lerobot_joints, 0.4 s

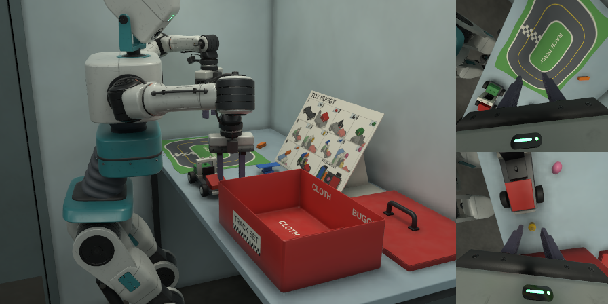R joints 102 43 -111 129 -91 75 0, 333 -153 834, 0 0 -100, 100 -9 0, 48. L joints 123 67 -107 128 -71 93 21, 339 270 966, 0 0 -100, 63 78 0, 54. Torso joints 305. Base. Camera 66 -1469 1375, 18 93 -30, 98 -19 -1
{"right_j1.pos": 101.8, "right_j2.pos": 43.0, "right_j3.pos": -110.8, "right_j4.pos": 129.0, "right_j5.pos": -91.1, "right_j6.pos": 74.9, "right_j7.pos": 0.0, "right_grip.pos": 37, "left_j1.pos": 123.4, "left_j2.pos": 66.9, "left_j3.pos": -107.0, "left_j4.pos": 127.6, "left_j5.pos": -71.5, "left_j6.pos": 93.1, "left_j7.pos": 20.6, "left_grip.pos": 42, "t1.pos": 304.9, "forward.pos": 0.0, "left.pos": 0.0, "turn_left.pos": 0.0}

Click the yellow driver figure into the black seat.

{"right_j1.pos": 98.7, "right_j2.pos": 41.9, "right_j3.pos": -114.9, "right_j4.pos": 127.6, "right_j5.pos": -96.5, "right_j6.pos": 70.8, "right_j7.pos": 0.8, "right_grip.pos": 6, "left_j1.pos": 123.5, "left_j2.pos": 66.9, "left_j3.pos": -106.9, "left_j4.pos": 127.5, "left_j5.pos": -71.3, "left_j6.pos": 93.3, "left_j7.pos": 20.5, "left_grip.pos": 42, "t1.pos": 303.3, "forward.pos": -0.2, "left.pos": 0.0, "turn_left.pos": 0.0}
